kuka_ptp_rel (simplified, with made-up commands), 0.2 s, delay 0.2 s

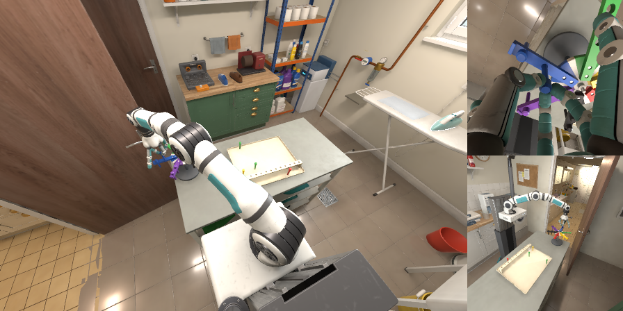R joints -27 61 49 -2 72 137, 705 320 248, 0 -3 -100, -34 -94 3, 12, tips 0 -12 145, 89 -29 145, 8 12 145, -9 12 145, -100 -33 140. Torso joints 842. Base. Camera 14 160 932, 58 -25 -78, -39 -92 0

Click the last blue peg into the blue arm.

PTP_REL {A1 0.02, A2 1.72, A3 -0.12, A4 -0.02, A5 -1.60, A6 0.03}
GRIP(0.0)
